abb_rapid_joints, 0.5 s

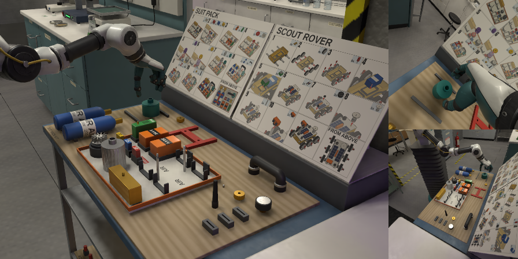R joints 40 10 60 6 -64 3, 645 -331 77, -1 0 -100, 99 -14 -1, 70, tips 15 4 124, 24 90 126, 7 89 125, -10 41 66, -21 39 60. Torso joints 445. Base. Camera -328 -1236 535, 73 54 -42, 59 -81 0
MoveAbsJ [40.2,9.8,60.1,5.6,-64.1,3.4], vmax, fine, tool0;
g_MoveTo 70.0;
Set_thumb [15.3,4.5,124.0];
Set_index [24.0,89.6,125.6];
Set_middle [6.7,89.3,125.1];
Set_ring [-9.8,40.6,65.6];
Set_little [-21.4,38.8,59.7];
Set_torso [444.8];
Set_base [0.0,0.0,0.0];

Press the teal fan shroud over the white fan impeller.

MoveAbsJ [41.0,10.0,57.5,7.4,-61.6,0.2], vmax, fine, tool0;
g_MoveTo 70.4;
Set_thumb [15.4,4.2,124.0];
Set_index [24.0,89.8,125.6];
Set_middle [6.7,89.5,125.1];
Set_little [-21.6,38.8,59.4];
Set_base [0.1,0.1,0.0];
